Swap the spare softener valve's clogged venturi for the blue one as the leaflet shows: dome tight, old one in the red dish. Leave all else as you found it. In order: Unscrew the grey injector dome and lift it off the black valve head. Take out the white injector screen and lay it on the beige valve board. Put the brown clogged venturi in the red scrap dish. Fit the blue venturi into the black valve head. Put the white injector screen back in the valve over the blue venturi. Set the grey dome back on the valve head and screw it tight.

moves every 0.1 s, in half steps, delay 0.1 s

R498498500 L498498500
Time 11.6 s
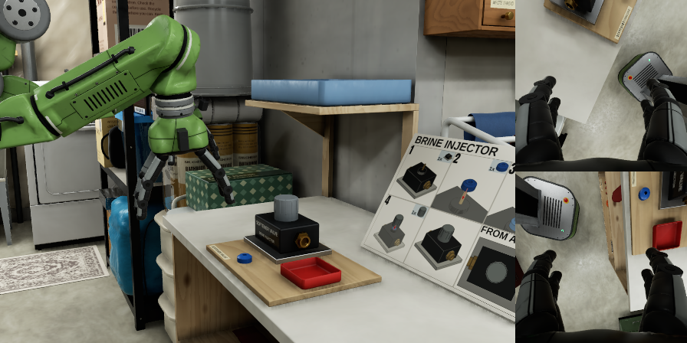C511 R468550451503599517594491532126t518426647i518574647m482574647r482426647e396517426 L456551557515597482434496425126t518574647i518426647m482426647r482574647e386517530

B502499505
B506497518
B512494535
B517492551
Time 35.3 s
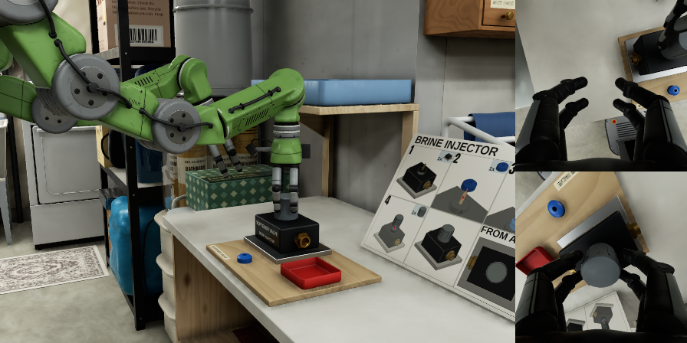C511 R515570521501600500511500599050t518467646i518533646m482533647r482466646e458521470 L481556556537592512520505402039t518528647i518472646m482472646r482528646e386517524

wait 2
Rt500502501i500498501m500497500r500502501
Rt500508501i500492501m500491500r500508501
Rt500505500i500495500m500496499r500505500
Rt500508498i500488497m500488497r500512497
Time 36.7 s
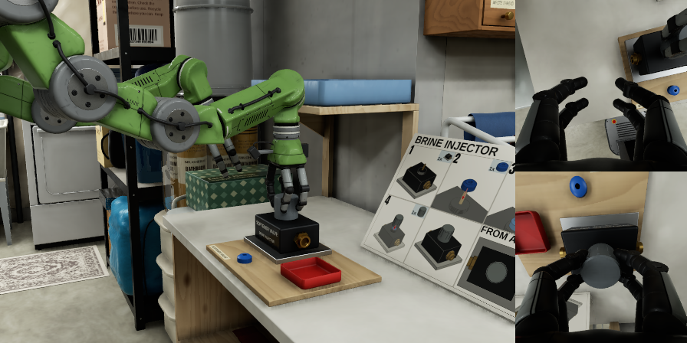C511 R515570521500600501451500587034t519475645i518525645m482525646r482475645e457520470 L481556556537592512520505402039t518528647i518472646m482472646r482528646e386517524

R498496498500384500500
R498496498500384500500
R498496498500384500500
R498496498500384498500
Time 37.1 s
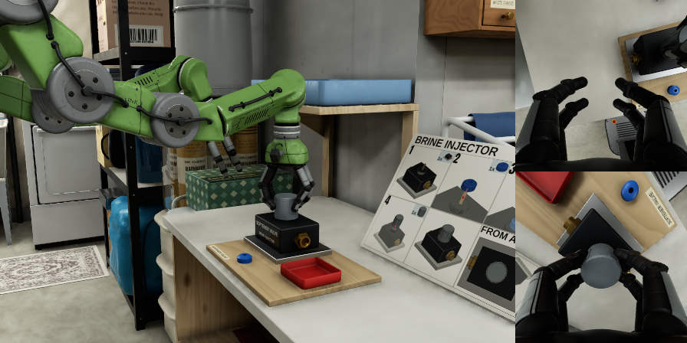C511 R515570521500600501403500523034t519475645i518525646m482525646r482475645e457518470 L481556556537592512520505402039t518528647i518472646m482472646r482528646e386517524

R498496498502384500500
R500496498502384500500
R500496498500384500500
R498496498500386498500
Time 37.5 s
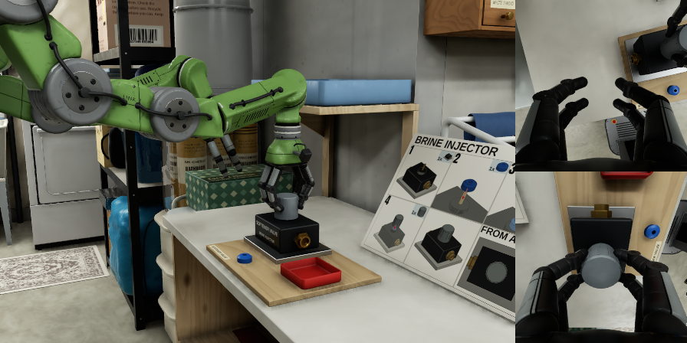C511 R515570521499600501417500444034t519475645i518525646m482525646r482475645e457515469 L481556556537592512520505402039t518528647i518472646m482472646r482528646e386517524

R498496498502386498500
R500496498502384500500
R500496498500384500500
R498496498500384500500
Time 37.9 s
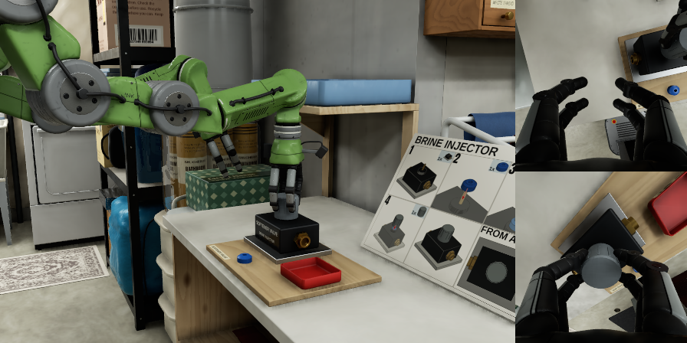C511 R515570521499600500484500401034t519475645i518525645m482525646r482475645e457513469 L481556556537592512520505402039t518528647i518472646m482472646r482528646e386517524

R498496498500384500500
R498496498502384500500
R498496498502384500500
R498496498502384500500
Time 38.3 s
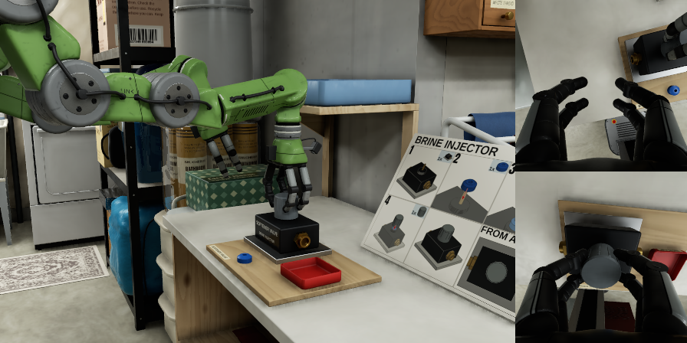C511 R515570521499600500562500421034t519475645i518525645m482525646r482475645e457509470 L481556556537592512520505402039t518528647i518472646m482472646r482528646e386517524

R498496498500392500500
R498496498500430500500
hold
hold
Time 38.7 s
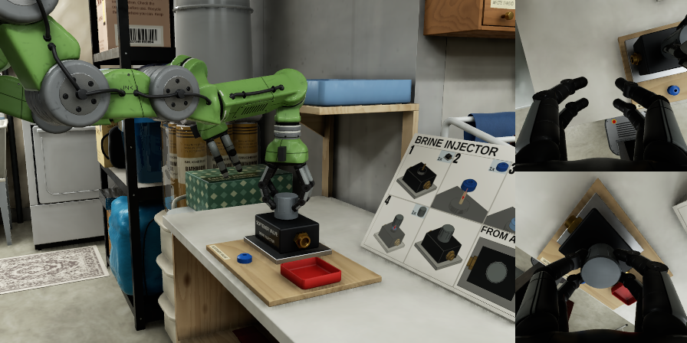C511 R515570521499600499596500471034t519475645i518525645m482525646r482475645e457506470 L481556556537592512520505402039t518528647i518472646m482472646r482528646e386517524

hold
Ri501465484m501464483r501536484
Ri501465484m501464483r501536484
R498494498i501465484m501464483r501536483
Ri501465484m501464483r501536483
Rt499525490i501465484m501464483r501536484
Ri501465484m501464483r501536483
Ri502465484m502464483r502536483
Rt499519493i501472489m501472489r501528489
Rt500507499i500490498m500490498r500510498
Rt500499500i500501500m500501500r500499500
Rt500499500i500501500m500501500r500499500
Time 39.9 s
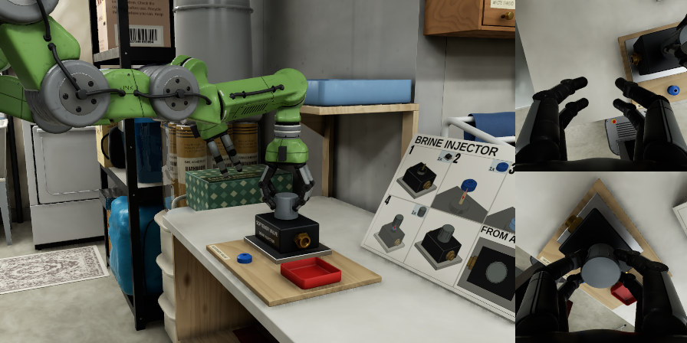C511 R515570521499600499596500471036t519474646i518526646m482526646r482474646e457506470 L481556556537592512520505402039t518528647i518472646m482472646r482528646e386517524

Rt500499499i500501499m500501499r500499499
Rt500499500i500502500m500501500r500499500
Rt500496500i500505500m500505500r500496500
Rt499494500i500506500m500506500r500495500
Rt499495500i500504500m500506500
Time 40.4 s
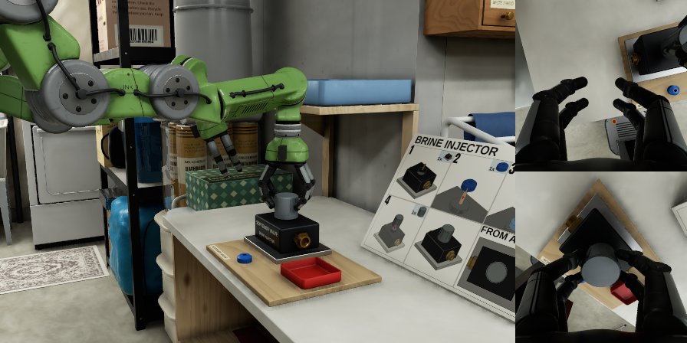C511 R515570521499600499596500471042t519471646i518529646m482528646r482471646e457506470 L481556556537592512520505402039t518528647i518472646m482472646r482528646e386517524

Rt499498500m500503500r500498500
R498498498500506500500i500501501
R498498498500544500500
R498498498500588500500
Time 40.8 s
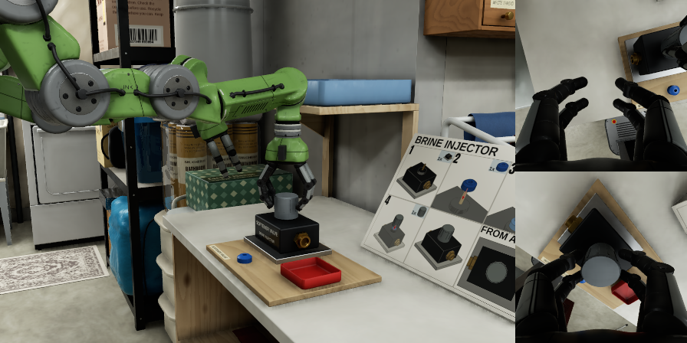C511 R515569521499600499594501467051t518467646i518533646m482533646r482467646e457506470 L481556556537592512520505402039t518528647i518472646m482472646r482528646e386517524

R498500498500612500500
R498498498500614500500
R498498498500616500500
R498498498500616500500
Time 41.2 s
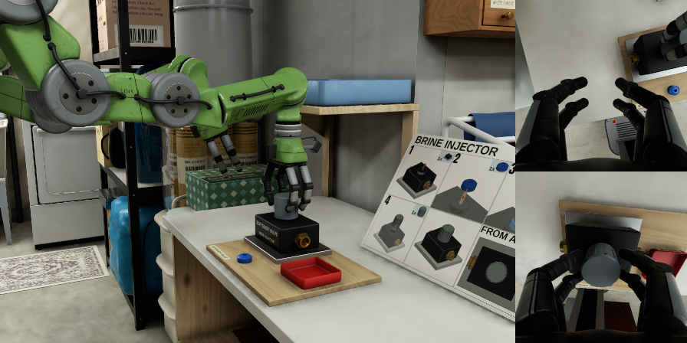C511 R515569521499600500545501411051t518467646i518534647m482533646r482467646e457509470 L481556556537592512520505402039t518528647i518472646m482472646r482528646e386517524

R498500498500616500500
R498498498500614500500
R498498498498614500500
R498498498498616500500
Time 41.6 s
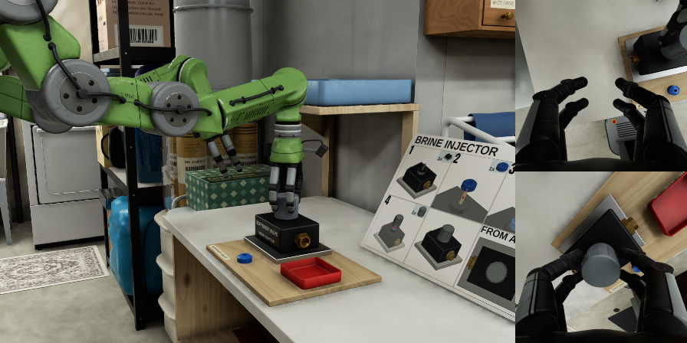C511 R515569521499600501465501406051t518467646i518534647m482533646r482467646e457513469 L481556556537592512520505402039t518528647i518472646m482472646r482528646e386517524

R498498500500616500500
R498498500500616500500
R498498498500616500500
R498500498500616500500
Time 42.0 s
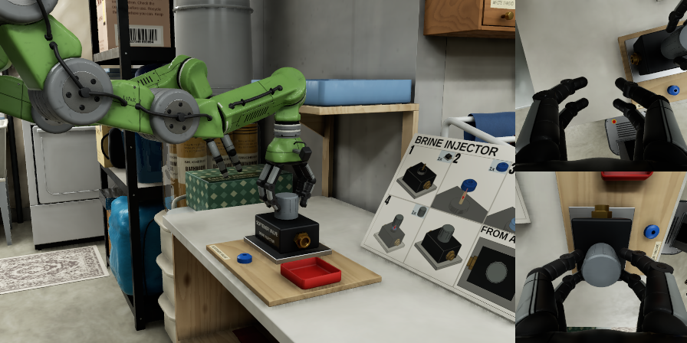C511 R515569521500600501407500463051t518467646i518534647m482533646r482467646e457516469 L481556556537592512520505402039t518528647i518472646m482472646r482528646e386517524

R498500498500614500500
R498498498500614500500
R498498500500616500500
R498498500500616502500
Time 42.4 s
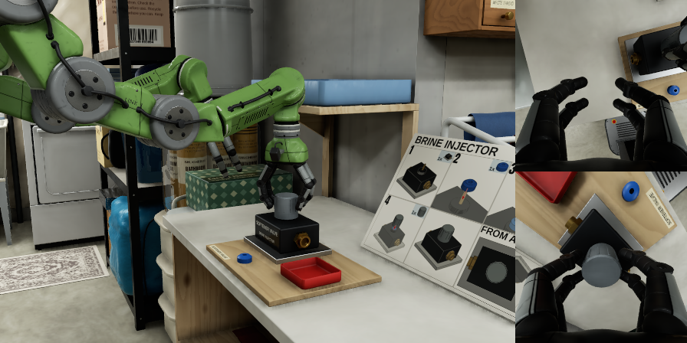C511 R515569521501600501409500542051t518467646i518534647m482533646r482467646e457519469 L481556556537592512520505402039t518528647i518472646m482472646r482528646e386517524

R498498498500614502500
R498498498500614500500
R498500498500616500500
R498498498500608500500
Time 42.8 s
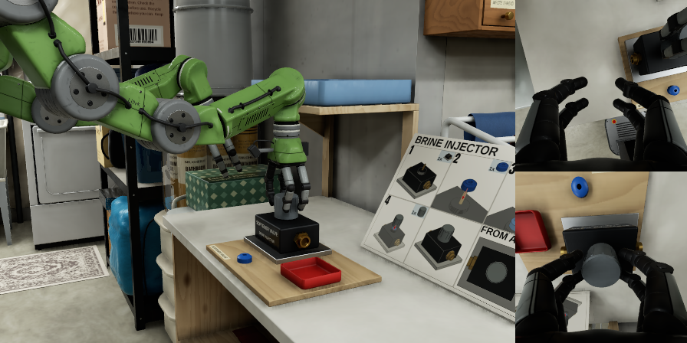C511 R515570521501600500469500595051t518467646i518534647m482533646r482467646e457521470 L481556556537592512520505402039t518528647i518472646m482472646r482528646e386517524

R498498498500570500500
R498498498500528500500
hold
hold
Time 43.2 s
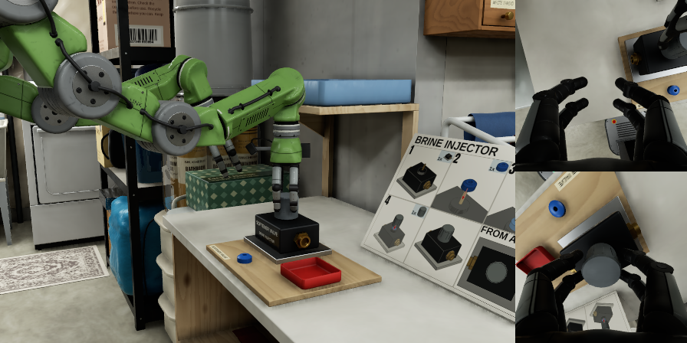C511 R515570521501600500511500599051t518467646i518534647m482533646r482467646e458522470 L481556556537592512520505402039t518528647i518472646m482472646r482528646e386517524

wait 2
R498500498
hold
R498500500
hold
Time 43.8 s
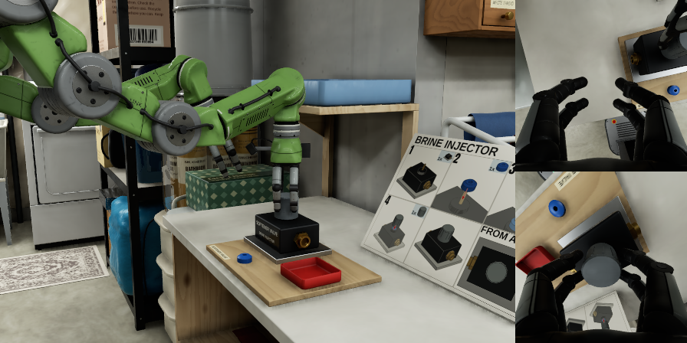C511 R515570521501600500510500599051t518467646i518534647m482533646r482467646e458522470 L481556556537592512520505402039t518528647i518472646m482472646r482528646e386517524

hold
R498498498
Rt500505501i500494500m500495501r500505501
Rt500510501i500488500m500489501r500510501
Rt500503500i500494499m500495500r500505500
Rt500512497i500482495m500482495r500518495
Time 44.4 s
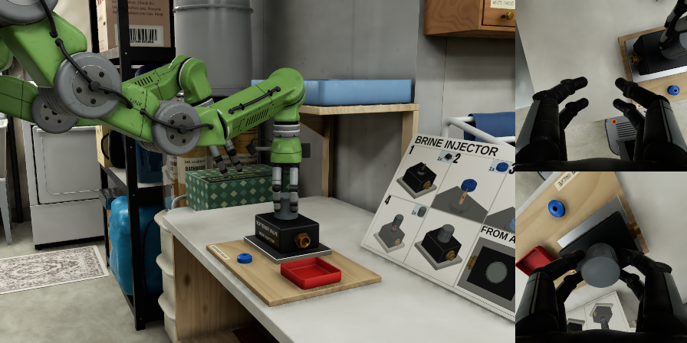C511 R515570521501600500510500599042t518471647i518529647m482530647r482470647e458522470 L481556556537592512520505402039t518528647i518472646m482472646r482528646e386517524

Rt500522492i500469488m500470488r500530488
Rt500521493i500470489m500471489r500529489
R498496498500476500500t500518494i500473490m500474491r500526491
R498496498500432500500i500474490
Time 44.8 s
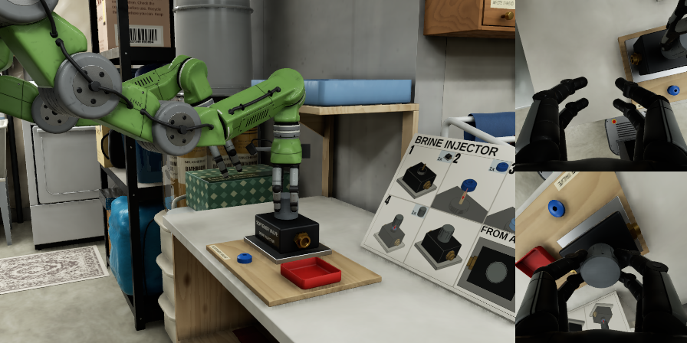C511 R515570521500600500510500599036t519474646i518526646m482526646r482474646e458522470 L481556556537592512520505402039t518528647i518472646m482472646r482528646e386517524

R498496498500398500500m500475491r500525491
R498496498500386500500t499519493i500472489m500474490r500527490
R498496498500384500500t499521492i500469487m500470488r500530488
R498496498500384498500t499524490i500466484m500467485r500534485
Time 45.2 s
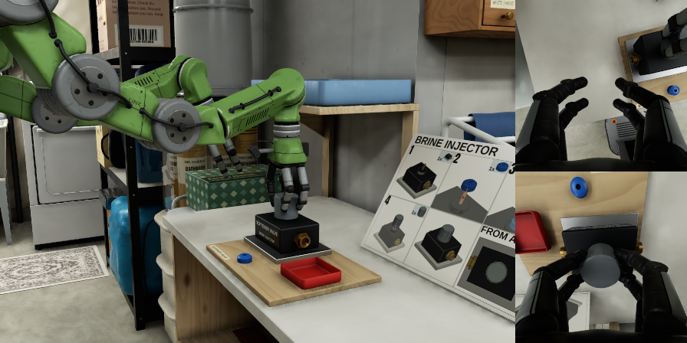C511 R515570521500600500451500587036t519474646i518526646m482526646r482474646e458520470 L481556556537592512520505402039t518528647i518472646m482472646r482528646e386517524

R498496498502384498500t500525490i500464483m500465484r500535484
R498496498500384500500
R498496498500386500500
R498496498500386500500t499524490
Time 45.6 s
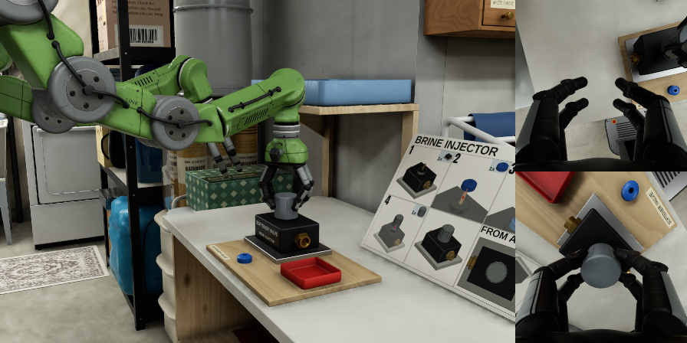C511 R515570521500600501403500523035t520475646i518526646m482526646r482475646e457519470 L481556556537592512520505402039t518528647i518472646m482472646r482528646e386517524

R498496498500384500500
R498496498500384500500
R498496498500384498500
R498496498500384498500
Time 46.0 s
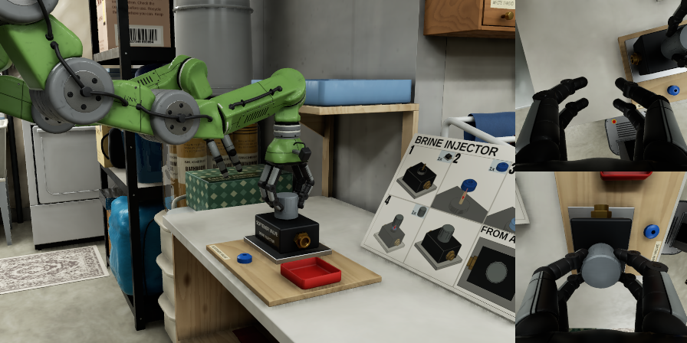C511 R515570521500600500417500445035t520475646i518526646m482526646r482475646e457516470 L481556556537592512520505402039t518528647i518472646m482472646r482528646e386517524

R498496498500384500500
R500496498500384500500
R500496498500384500500
R498496498500386500500
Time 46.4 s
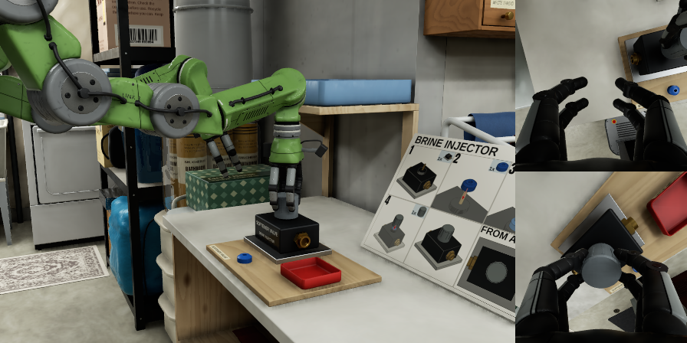C511 R515570521500600500484500401034t520475646i518525646m482526646r482475646e457513470 L481556556537592512520505402039t518528647i518472646m482472646r482528646e386517524

R498496498500384500500i501464483m501465484r501535484
R498496498502384500500
R498496498502384500500
R498496498500386500500t498524490i501464483m501465483r501536483
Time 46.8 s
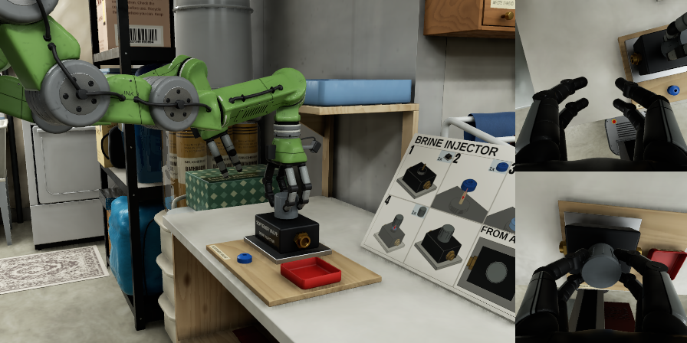C511 R515570521500600500562500421034t520475646i518525646m482525646r482475646e457510470 L481556556537592512520505402039t518528647i518472646m482472646r482528646e386517524

R498492498500410500500i501464483m501465484r501535484
R498482498500452500500i501464483m501465484r501536484
R498482498i501464483m501464484r501535484
Rt499522492i501467486m501468486r501532486
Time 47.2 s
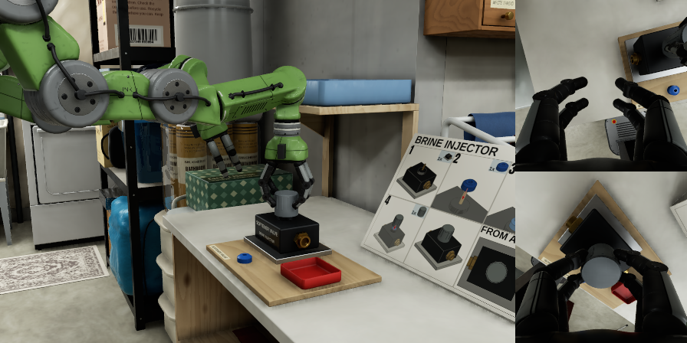C511 R515569521500600500595500470035t519475646i518526646m482526646r482475646e457507469 L481556556537592512520505402039t518528647i518472646m482472646r482528646e386517524

R498496498t499516495i502474491m502475491r502525491
Ri502474491m502475491r502525491
Rt499517494i502474490m502475491r502525491
R498492498i502474490m502475491r502525491
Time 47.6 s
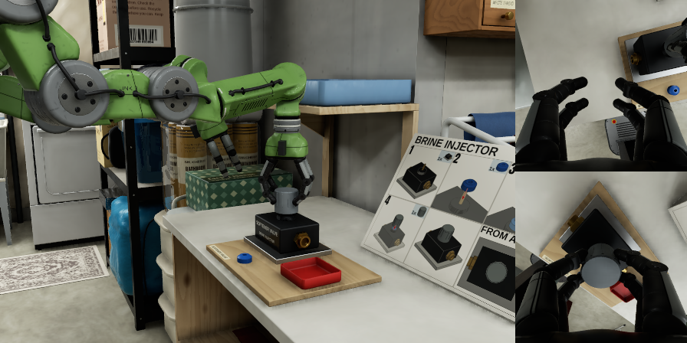C511 R515567521500600499596500472036t519474646i518526646m482526646r482474646e457507470 L481556556537592512520505402039t518528647i518472646m482472646r482528646e386517524

R498478498i502474490m502475491r502525491
R498462498i502474490m502475491r502525491
R498450498i502475490m502476491r502525490
R504452478502506498500i502475490m502476491r502525490
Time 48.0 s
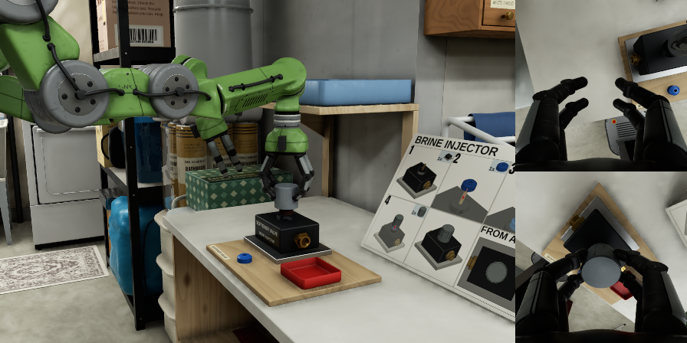C511 R515563521500600500596500472035t519475646i518525646m482525646r482475646e457505470 L481556556537592512520505402039t518528647i518472646m482472646r482528646e386517524

R513466443505516492500i502475491m502476491r502525491
R522484410505524488500t499518494i502473490m502474490r502527490
R525490396505528488500t499521492i502469487m502470487r502530487
R527494390505530488500t499523491i502466485m502467485r502534485
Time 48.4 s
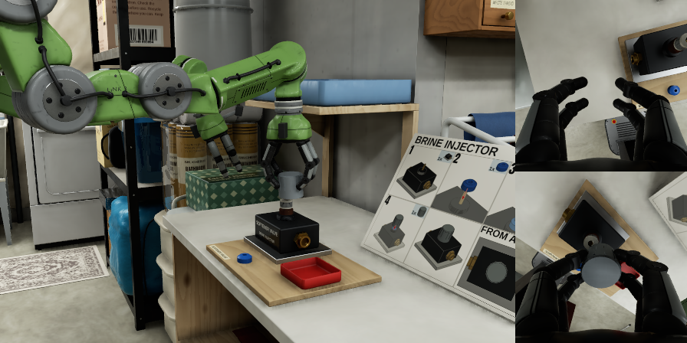C511 R517556514504600502594497465035t519475646i518525646m482525646r482475646e454506462 L481556556537592512520505402039t518528647i518472646m482472646r482528646e386517524

R527496392505530488500t499524490i502464484m502466484r502535484
R527498394505530488500i502465484m502466485r502535484 L511498489
R529496394505530488500i502465484m502466485r502535484 L535494467500502498500
R529498394505530486500i502465484m502466485r502535484 L557492447498504496500
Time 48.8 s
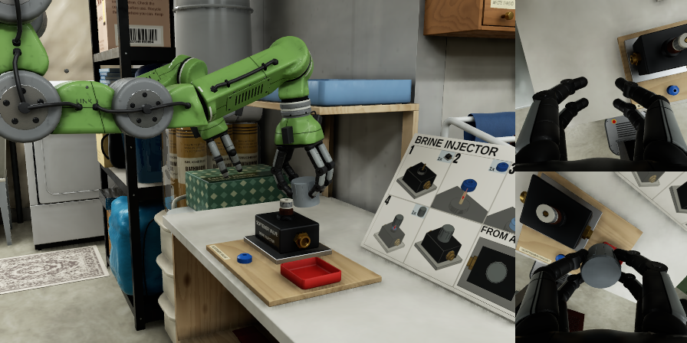C511 R523555489514599505582491444034t519475646i518525646m482525645r482475646e449512450 L481556555537592512520505402039t518528647i518472646m482472646r482528646e387517524

R527500394505528486500i502465484m502466485r502535484 L570492434499504494500
R527500394505528486500i502465484m502466485r502535484 L576498428499504494500
R527500394505530488500t498521492i502468486m502469487r502532486 L579500424497504494500
R527500394505530488500t498523491i502466485m502468486r502533485 L579502424497504494500
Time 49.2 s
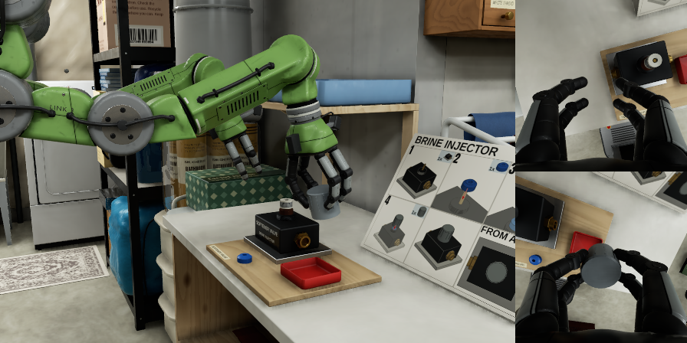C511 R530555468524597506568487428034t519475646i518525646m482525645r482475646e444517440 L495555543540591511517504402039t518528647i518472646m482472646r482528646e396517524

R525500396505530486500t498517494i503474490m503476491r503525490 L577504426497506494500
R522502402505528486500t499519493i503471488m503472489r503528488 L572508432
R522506412505526488500t499516495i503475491m503476492r503525491 L566512437497504494500
R516506435503518492500i503475491m503476492r503525491 L546510456
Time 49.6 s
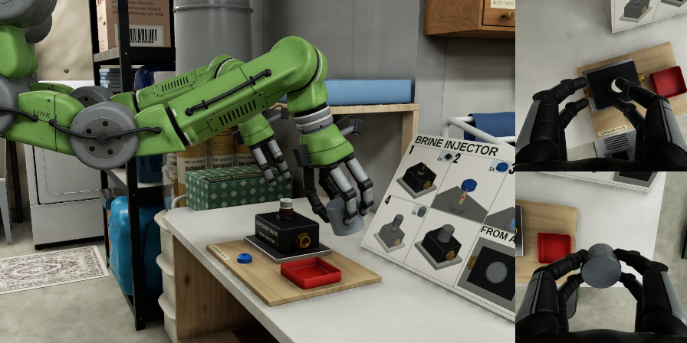C511 R536555446534594504550486415034t519475646i518525646m482525646r482475646e442521434 L511556527542590508515502401039t518528647i518472646m482472646r482528646e409516521

R507502468i503475491m503476492r503525491 L520506478
R499498494500502498500t499517494i503475490m503476491r503525490
Ri503475490m503476491r503525490
Ri503475491m503476491r503525491 L496498504
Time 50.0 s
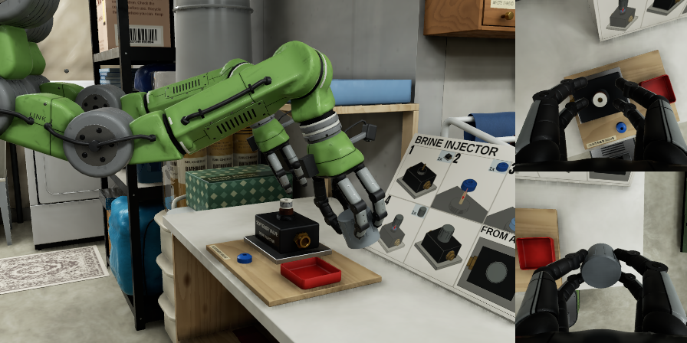C511 R538556437537593503543486411035t519474646i518525646m482525646r482475646e441522431 L518558521544590506514500401039t518528647i518472646m482472646r482528646e414515519

Ri503475490m503476491r503525490 L498512504
Ri503475490m503476491r503525490 L498538504500502500500
Ri503475490m503476491r503525490 L498550504
Ri503475490m503476491r503525490 L498538502
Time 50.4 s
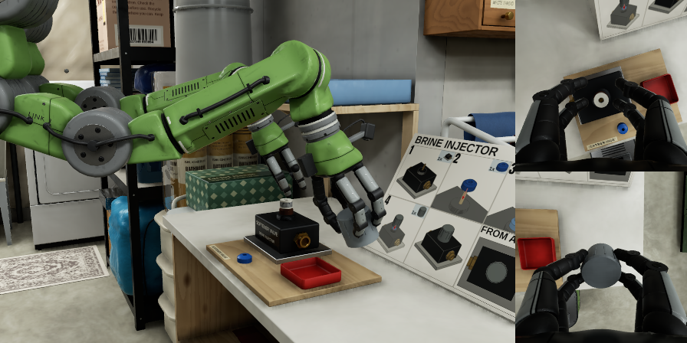C511 R538556438537593503542486411035t519475646i518525646m482525646r482475646e441522431 L518561522544590506513500401039t518528647i518472646m482472646r482528646e414517519

Ri503475490m503476491r503525490 L498520502
Ri503475490m503476491r503525490 Le500526502
Ri503475490m503476491r503525490 L496500500
Ri503475490m503476491r503525490
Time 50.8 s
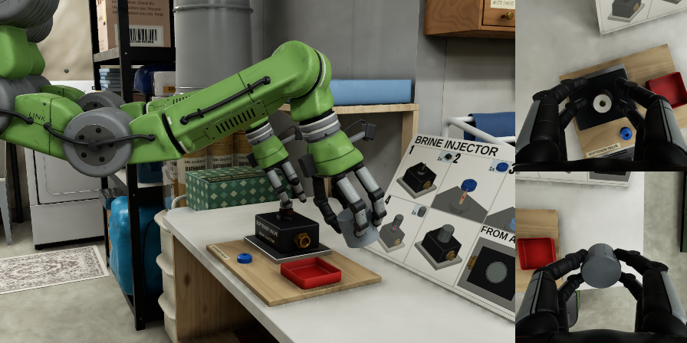C511 R538556438537593503542486411035t519475646i518525646m482525646r482475646e441522431 L518567522544590506513500401039t518528647i518472646m482472646r482528646e413520519

Ri503475490m503476491r503525490
Ri503475490m503476491r503525490
Ri503475490m503476491r503525490
Ri503475490m503476491r503525490 L496500504
Ri503475490m503476491r503525490
Ri503475490m503476491r503525490
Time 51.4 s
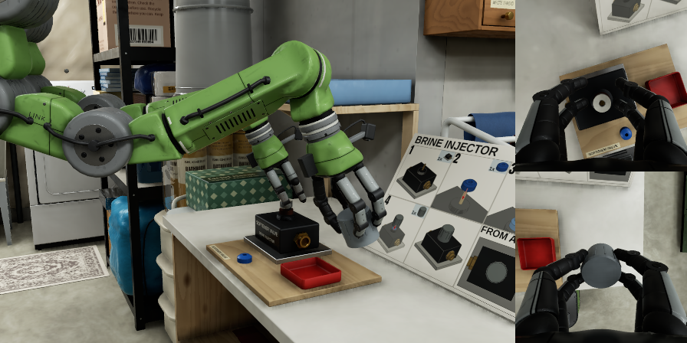C511 R538556438537593503542486411035t519475646i518525646m482525646r482475646e441522431 L518567522544590506513500401039t518528647i518472646m482472646r482528646e413520519

Ri503475490m503476491r503525490
Ri503475490m503476491r503525490
Ri503475490m503476491r503525490 L498498500
Ri503475490m503476491r503525490 L498496498
Ri503475490m503476491r503525490 L500496496
Ri503475490m503476491r503525490
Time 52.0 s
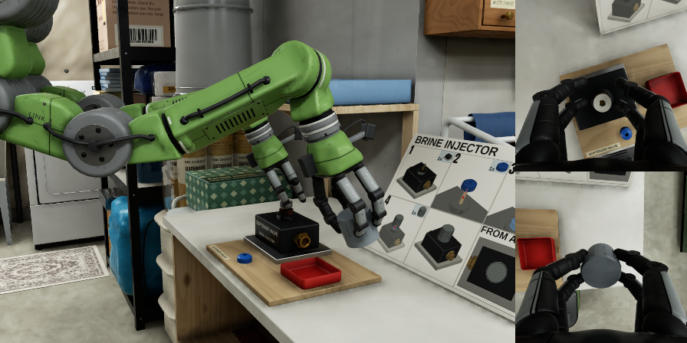C511 R538556438537593503542486411035t519475646i518525646m482525646r482475646e441522431 L518567522544590506513500401039t518528647i518472646m482472646r482528646e413520519

Ri503475490m503476491r503525490
Ri503475490m503476491r503525490
Ri503475490m503476491r503525490
Ri503475490m503476491r503525490 Lt500496500i500502500m500502500r500498500
Ri503475490m504476491r503525490 Lt500494500i500508500m500508500r500492500
Ri504475490m504476491r504525490 Li500510500m500510500r500490500
Ri504475490m504476491r504525490 Lt500494500i500505500m500505500r500495500
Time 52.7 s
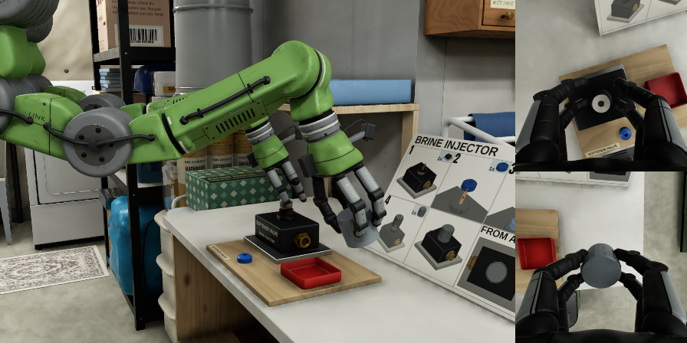C511 R538556438537593503542486411035t519475646i518525646m482525646r482475646e441522431 L518567521544590506513500401034t518524647i518474646m482474646r482526646e413520519

Ri504475490m504476491r504525490 Lt500495500i500505500m500505500r500495500
Ri504475490m504476491r504525490 Lt500495498i500506498m500506498r500494498
Ri504475490m504476491r504525490 Lt500491496i500514495m500515495r500485495
Ri504475490m504476491r504525490 Lt500489495i500516493m500519492r500481492
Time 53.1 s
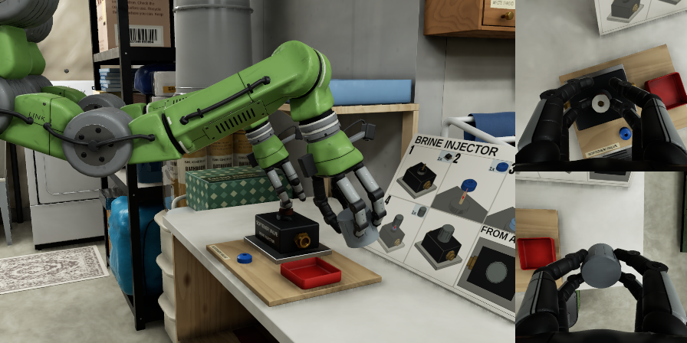C511 R538556438537593503542486411035t519475646i518525646m482525646r482475646e441522431 L518567521544590506513500401020t518518647i518482646m482480647r482520647e413520519

Ri504475490m504476491r504525490 L496496500t500493497i500510496m500516494r500484494
Ri504475490m504476491r504525490 L496490500t500499500i500503499m500514495r500486495
Ri504475490m504476491r504525490 L498480500t500508504i500488506m500501501r500499501
Ri504475490m504476491r504525490 L498470502t500508504m500502501r500498501
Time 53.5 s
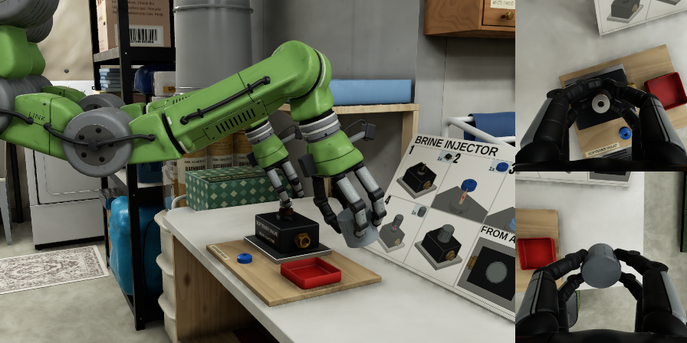C511 R538556438537593503542486411035t519475646i518525646m482525646r482475646e441522431 L518566521544589506513500401000t518509643i518495641m482481646r482519646e413520519

Ri504475490m504476491r504525490 L492462501
Ri504475490m504476491r504525490 L460472499498496500500
Ri504475490m504476491r504525490 L426488496500490500500m500504499r500496499
Ri504475490m504476491r504525490 L406514496500486500500
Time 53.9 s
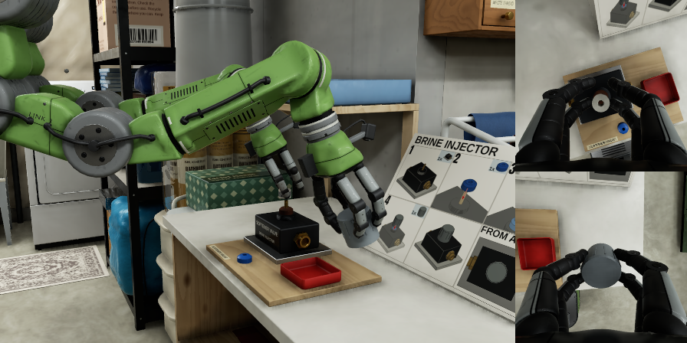C511 R538556438537593503542486411035t519475646i518525646m482525646r482475646e441522431 L515560521544589506514500401017t518517646i518483647m482480648r482520648e411519519

Ri504475490m504476491r504525490 L402538496500484500500m500505498r500495498
Ri504475490m504476491r504525490 L408560496500484500500
Ri504475490m504476491r504525490 L418574497500486500500m500506498r500494498
Ri504475490m504476491r504525490 L434586496500486502500
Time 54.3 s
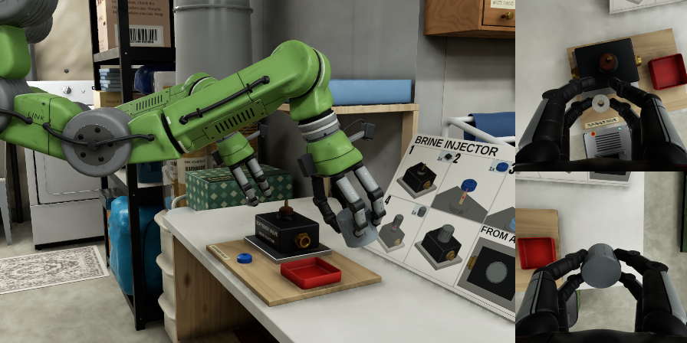C511 R538556438537593503542486411035t519475646i518525646m482525646r482475646e441522431 L497567520544589510524500403018t518517647i518483647m482480647r482520647e393526518

Ri504475490m504476491r504525490 L450592496500486502500m500506498r500494498
Ri504475490m504476491r504525490 L470580497500488500500m500507498r500493498
Ri504475490m504476491r504525490 L484564499500492500500
Ri504475490m504476491r504525490 L492544499500496500500
